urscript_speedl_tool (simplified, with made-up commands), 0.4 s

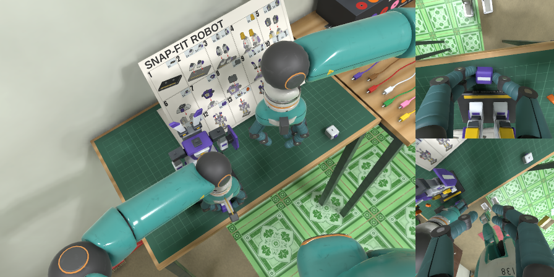R 68 660 344, 1 100 -1, 100 -1 5, 25, tips 0 -21 145, 12 21 147, -12 20 146. L -61 879 280, 2 100 1, -93 2 -36, 25, tips 0 20 146, 12 -22 146, -12 -21 147. Base. Camera 898, -11 88 47, 99 12 0

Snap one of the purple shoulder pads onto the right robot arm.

right: speedl(in_tool([0.000, 0.000, 0.000, 0.00, 0.00, 0.00]), a=5)
right: rq_move(205)
right: set_thumb([0.000, 0.000, 0.000])
right: set_index([0.000, 0.000, 0.000])
right: set_middle([0.000, 0.000, 0.000])
left: speedl(in_tool([0.001, -0.005, -0.120, 0.00, 0.01, 0.20]), a=5)
left: rq_move(234)
left: set_thumb([0.000, 0.000, 0.000])
left: set_index([0.000, 0.000, 0.000])
left: set_middle([0.000, 0.000, 0.000])
set_base([0.000, 0.000, 0.000])
